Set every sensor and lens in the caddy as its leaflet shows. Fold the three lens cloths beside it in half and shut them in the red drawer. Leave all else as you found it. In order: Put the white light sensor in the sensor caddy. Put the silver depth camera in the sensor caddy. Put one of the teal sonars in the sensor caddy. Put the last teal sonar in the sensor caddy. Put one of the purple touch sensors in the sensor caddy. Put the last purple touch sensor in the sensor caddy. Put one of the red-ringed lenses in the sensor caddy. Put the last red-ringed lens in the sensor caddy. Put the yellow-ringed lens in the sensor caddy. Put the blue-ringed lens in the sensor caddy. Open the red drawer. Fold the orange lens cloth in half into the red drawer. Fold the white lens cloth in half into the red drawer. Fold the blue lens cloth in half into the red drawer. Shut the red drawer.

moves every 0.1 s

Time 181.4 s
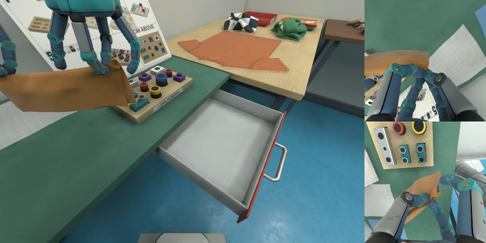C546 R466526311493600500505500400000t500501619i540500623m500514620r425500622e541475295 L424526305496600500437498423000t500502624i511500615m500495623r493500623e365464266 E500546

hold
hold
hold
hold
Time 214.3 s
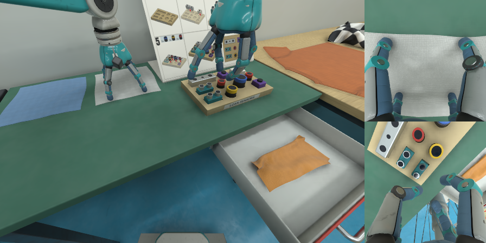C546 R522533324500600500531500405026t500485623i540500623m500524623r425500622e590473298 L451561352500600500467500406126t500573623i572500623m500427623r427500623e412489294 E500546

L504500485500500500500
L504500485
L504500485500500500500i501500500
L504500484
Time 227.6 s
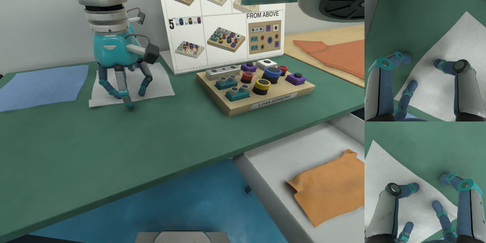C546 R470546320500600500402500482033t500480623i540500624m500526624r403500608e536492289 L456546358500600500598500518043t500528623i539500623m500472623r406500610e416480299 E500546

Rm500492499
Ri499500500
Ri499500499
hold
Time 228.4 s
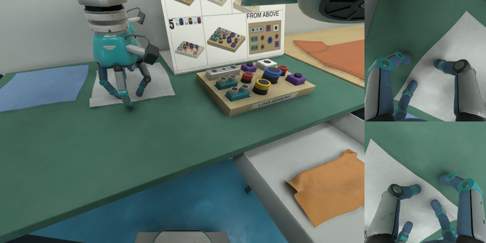C546 R469546320499600500402499482028t500482623i539500623m500523624r403500608e536492289 L456546358500600500598500518043t500528623i539500623m500472623r406500610e416480299 E500546

Lt500491500m500506501
hold
L500502499m500507501
Lm500508500
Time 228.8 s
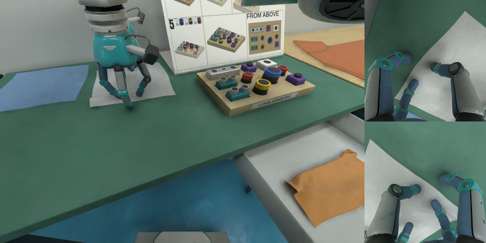C546 R470546320499600500402499482028t500482623i540500623m500523624r403500608e536492289 L456546358500600500598500518032t500519623i539500623m500474624r406500610e416480299 E500546

hold
Lt500499500m500507499
Lm500507499
hold
L502503500500500499500
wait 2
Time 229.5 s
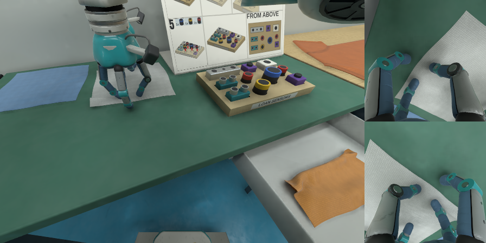C546 R470546320499600500402499482028t500482623i540500623m500523624r403500608e536492289 L455546358499600500598501518029t500518623i539500623m500475624r406500610e416479299 E500546

Rt500488500
hold
Rt500491500
hold
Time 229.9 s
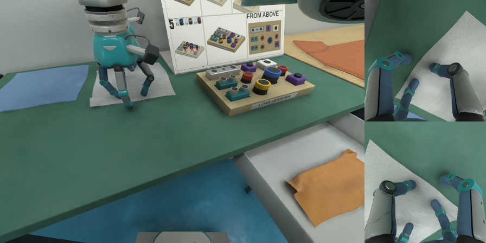C546 R470546320499600500402499482039t500471623i540500623m500523624r403500608e536492289 L455546358499600500598501518029t500518623i539500623m500475624r406500610e416479299 E500546

hold
hold
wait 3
Lt500512500
hold
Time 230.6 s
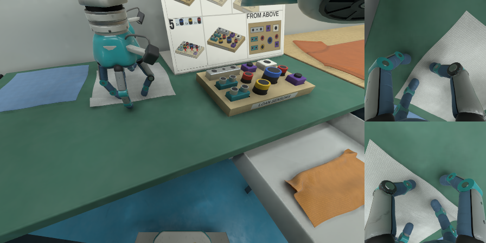C546 R470546320499600500402499482039t500470623i540500623m500523624r403500607e536492289 L455546358499600500598501518032t500521623i539500623m500475624r406500610e416479299 E500546

hold
Rr499500499
hold
hold
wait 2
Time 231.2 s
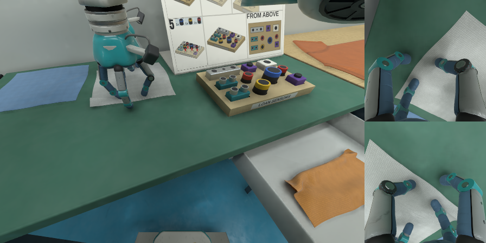C546 R470546320499600500402499482039t500470623i540500623m500523624r403500608e536492289 L455546358499600500598501518041t500530623i539500623m500475624r406500610e416479299 E500546

hold
R503502501499500500500 L503503500500500500500
R503502501498500501500 L503503500499500502500
R503502500499501501500
hold
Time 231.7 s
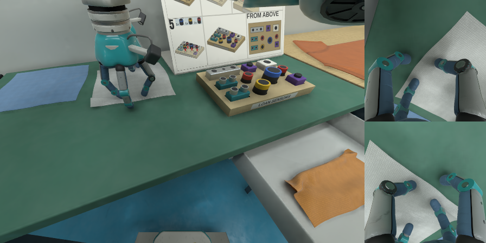C546 R470546320497600499402497482035t500472622i540500623m500521624r403500608e537492289 L456546358496600499598504519040t500529623i539500623m500476624r406500610e418479299 E500546

R501501500500500500500
hold
Rt500507501m500497500
Rt500510501
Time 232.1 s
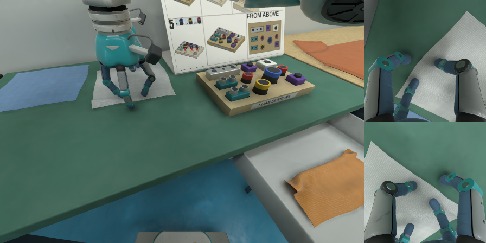C546 R470546320498600499402498482031t500474623i540500623m500518623r403500608e537492289 L456546358496600499598504519040t500529623i539500623m500476624r406500610e418479299 E500546

Rt500510501
hold
Rt500507499
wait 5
L502502500
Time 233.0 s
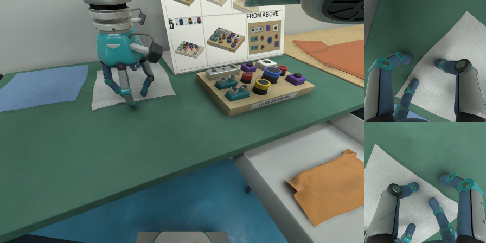C546 R471546320499600499402499483026t500478625i540500623m500517623r403500608e537492290 L455546358496600499598504519040t500529623i539500623m500476624r406500610e418479299 E500546

R497502499 L502500500
R497500499 L501498499
R497498499 L501496499
R498495498 L501494497499500499500
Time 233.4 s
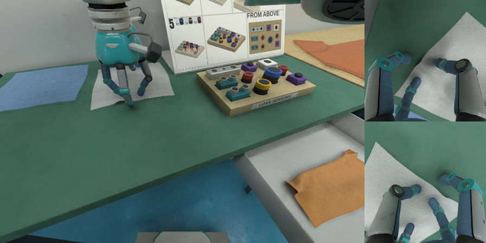C546 R470546320498600499402498483021t500482624i540500623m500517623r403500608e537492289 L456546357497600499598503518036t500530623i539500623m500481624r406500610e418479299 E500546

R500493498501500501500 L502492496
R501493499502500500500 L502493495499500498500
R500494499503500500500 L501495495499500498500
R500495499 L501496496499500499500
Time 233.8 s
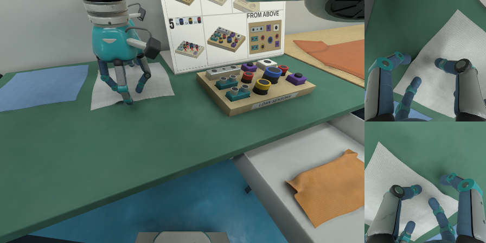C546 R470543320498600502402498482020t500483623i540500623m500517623r403500608e538492290 L457543356500600497598501518035t500530623i539500623m500481623r406500610e416478299 E500546

R501497499501500500500 L501497497499500499500
hold
hold
hold
Rt500499500
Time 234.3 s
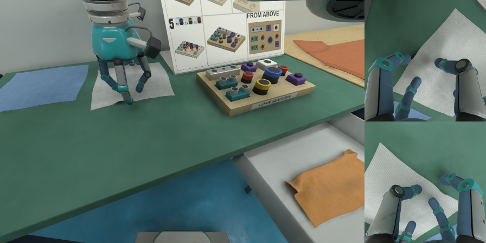C546 R470543320498600502402498482020t500483623i540500623m500517623r403500608e538492290 L457543355500600496598500518035t500530623i539500623m500481623r406500610e416478299 E500546

Rt500487504i514500502m500513504r499500499
Rt500467506i535500499m500535505r500500499
Rt500452501i549500489m500545502r501500500
Rt500464498i536500488m500539497
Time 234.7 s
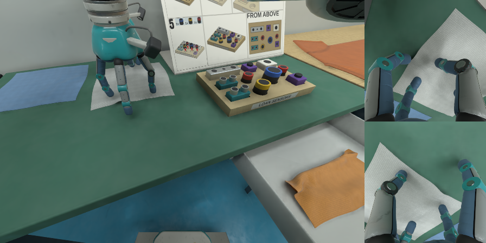C546 R470543320498600502402498482096t500443629i580500620m500553629r405500610e538492290 L457543355500600496598500518035t500530623i539500623m500481623r406500610e416478299 E500546

Rt500476494i523500486m500527494r498500498
Rt500489495i512500491
Rt500494497
hold
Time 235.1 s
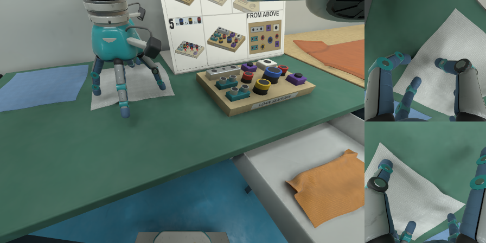C546 R470543320498600502402498482126t500428623i596500609m500572624r405500610e538492290 L457543355500600496598500518035t500530623i539500623m500481623r406500610e416478299 E500546

Li501500500
Lt500506502i509500502m500493502
Lt500517504i527500501m500475505r499500499
Lt500534502i539500496m500457503r499500500
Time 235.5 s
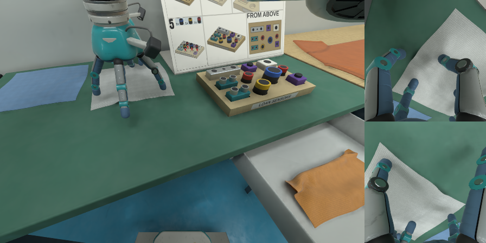C546 R470543320498600502402498482126t500427623i596500608m500572623r405500610e538492290 L457543355500600496598500518061t500542626i556500625m500467628r405500609e416478299 E500546

Lt500533499i546500484m500455498
Lt500525496m500468495r499500499
Li515500491m500484495
Li507500494
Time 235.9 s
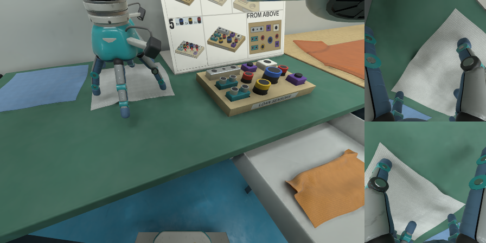C546 R470543320498600502402498482126t500427623i596500608m500572623r405500610e538492290 L457543355500600496598500518126t500572624i593500611m500429624r404500609e416478299 E500546

hold
Rt500505500m500496500r499500499 Lt500495500m500503500
Rt500513500m500488500 Lt500487500m500511500
Rt500512500 Lm500511500
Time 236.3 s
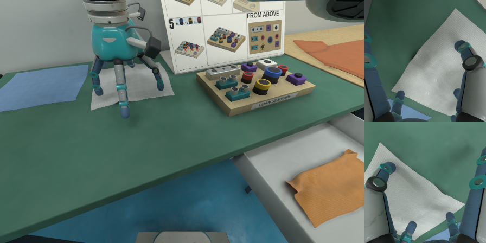C546 R470543320498600502402498482115t500436623i596500608m500564624r406500610e538492290 L457543355500600496598500518115t500564624i596500608m500436624r404500608e416478299 E500546

Rt500510500m500490499r498500498 Lt500490499m500510499
Rt500507500m500490499 Lt500494499m500510499
Rt500505500m500489500 Lt500495500m500510500
Rt500505500m500488500 Lt500495500m500511500
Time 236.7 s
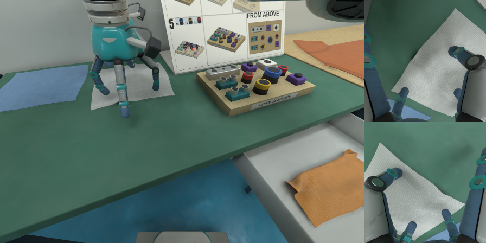C546 R470543320498600502402498482095t500445623i596500608m500553623r406500611e538492290 L457543355500600496598500518096t500556623i596500608m500446623r404500608e416478299 E500546

Rt500505500m500488500 Lt500494500m500512500
Rt500507500m500488500 Lt500493500m500511500
Rt500508500m500488500 Lt500492500m500512500
Rt500508500m500489500 Lt500492500m500512500
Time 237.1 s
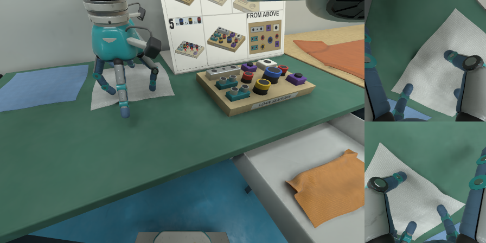C546 R470543320498600502402498482071t500454623i596500608m500538623r406500611e538492290 L457543355500600496598500518071t500546623i596500608m500461623r404500608e416478299 E500546

Rt500508500m500495500 Lt500493500m500505500
Rt500511500m500496500 Lt500490500m500505500
Rt500506500m500498500 Lt500494500m500502499
Rt500506499i499500501m500487497r498500499 Lt500494499i500500501m500513497r501500501
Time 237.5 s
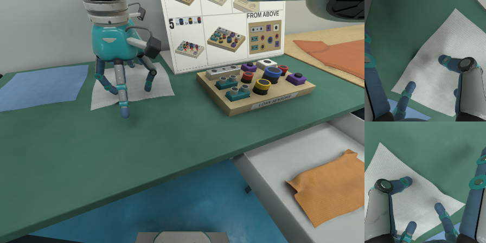C546 R470543320498600502402498482055t500464623i596500608m500532623r406500611e538492290 L457543355500600496598500518056t500537623i596500608m500468623r404500608e416478299 E500546

Rt500503500i499500500m500499500r497500498 Lt500497500m500501500r500500501
Rt500506499m500494499r498500498 Lm500501500
Rt500503500i501500499m500505501 Lt500490498i497500503m500509497r502500502
Ri502500498r499500499 Lt500497500i500500499m500498500r501500500
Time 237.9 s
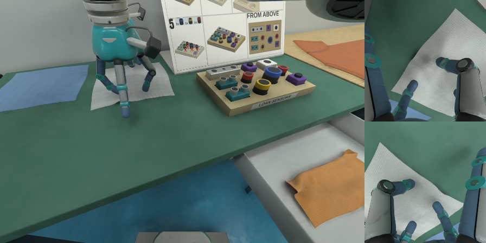C546 R470543320498600502402498482047t500469623i594500611m500529623r406500610e538492290 L457543355500600496598500518041t500530622i595500609m500475621r405500609e416478299 E500546

Ri502500498m500504501 Li501500499m500496501r500500499
R500499499i503500497 L500499500m500493502r498500499
Lr499500500
R500500499i503500497 L500499500
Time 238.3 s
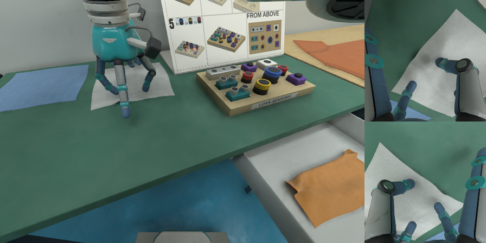C546 R470543320498600502402498482050t500469623i593500611m500532623r405500610e538492290 L457543356500600496598500518049t500531623i595500610m500469623r403500608e416478299 E500546

Rr498500498 Lr500500501
L500500499
R500500499 L500500499
L500500500r499500499
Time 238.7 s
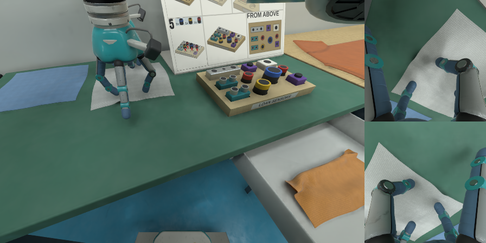C546 R470544320498600502402498482050t500469623i593500612m500532623r405500610e538492290 L457544356500600496598500518049t500531623i595500610m500469623r405500610e416478299 E500546

hold
R500499500 L500499500
hold
R500500499 L500499499
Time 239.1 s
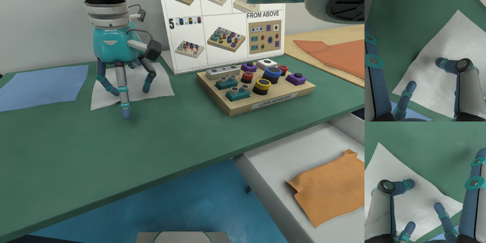C546 R470544320498600502402498482050t500469623i592500612m500532623r406500610e538492290 L457544356500600496598500518049t500531623i595500610m500469623r405500610e417479299 E500546

L500500499
hold
R500499499 L500499500
R500500499 L500499500
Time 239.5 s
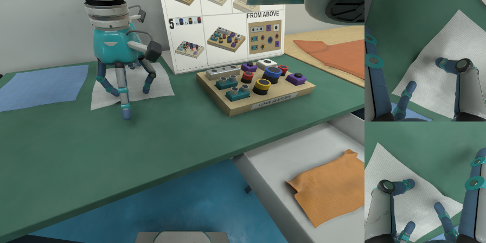C546 R470544320498600502402498482050t500469623i592500612m500532623r406500610e538492290 L457544356500600496598500518049t500531623i595500610m500469623r405500610e417479299 E500546

L500499500
hold
R500499499 L500500500
R500500499
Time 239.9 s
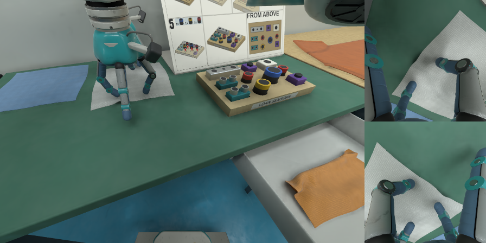C546 R470545320498600502402498482050t500469623i592500612m500532623r406500610e538493290 L457545356500600496598500518049t500531623i595500610m500469623r405500610e417479299 E500546

hold
L499499499
R500499499
hold
hold
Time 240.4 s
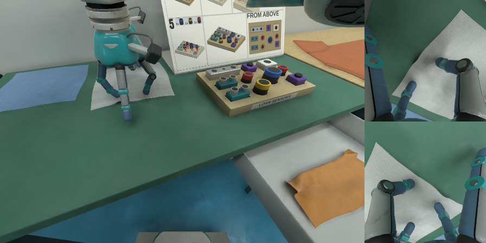C546 R470545320498600502402498482050t500469623i592500612m500532623r406500610e538493289 L457545356500600496598500518049t500531623i595500610m500469623r405500610e417479299 E500546

hold
R499500499 L501499500
R499501499 L501501500
R499501499 L501501500
R500501499 L500502499
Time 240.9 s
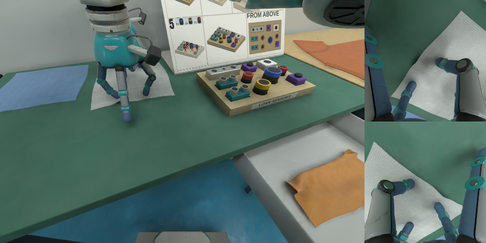C546 R470546320498600502402498482050t500469623i592500612m500532623r406500610e538493289 L457546357500600496598500518049t500531623i595500610m500469623r405500610e418479299 E500546

R500502499 L500502499
R500502499 L500502499
hold
R500502499500500500500t500499501
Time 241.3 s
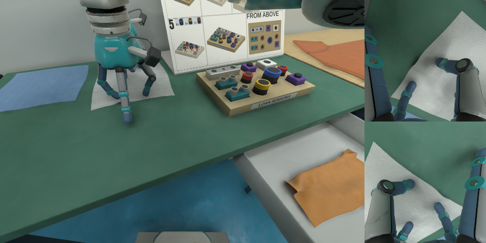C546 R470546320498600503402499482049t500469622i592500612m500532623r406500610e537493289 L457546357500600497598501518049t500531623i595500610m500469623r405500610e418480299 E500546

hold
hold
Rt500507501m500491500 Lt500492500m500507500
Rt500511501m500488500 Lt500489500m500511500
R499502499t500507500m500491499 Lt500488500
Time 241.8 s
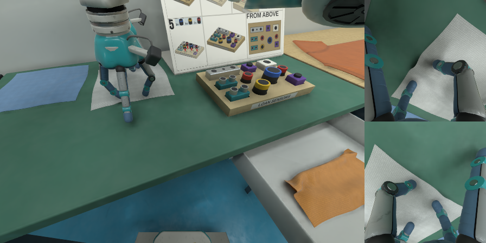C546 R470546320499600503402500482038t500472624i592500612m500524624r406500610e537493289 L456546357500600497598501518040t500523623i595500610m500470624r405500610e418480299 E500546

Rt500513495i503500498m500485494r499500499 Lt500492497i500500499m500515496r500500499
Rt500522490i500500499m500474486r502500502 Lt500485492i498500502m500529487r502500502
Rt500526486i497500502m500470480r505500504 Lt500479487i495500504m500537478r505500504
Rt500517491i495500504m500479487r506500505 Lt500483490i495500504m500526484r506500504
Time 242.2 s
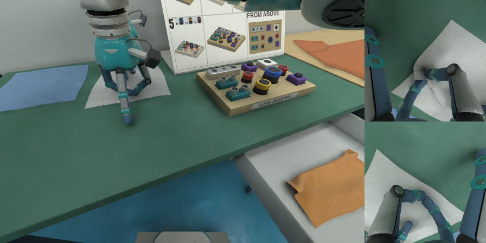C546 R470547320498600503402499482000t500493615i591500612m500501612r409500613e537493289 L457547357500600496598501518000t500507616i591500613m500495613r409500613e418480299 E500546

Rt500489508i505500496m500517511r496500496 Lt500492497i495500504m500511495r506500504
Rt500489508r495500495 Lt500496499i495500504m500506499r506500504
Ri505500496r497500497 Lt500496500m500504500r506500504
Rt500493503r497500497 Lt500496500m500502502r506500503
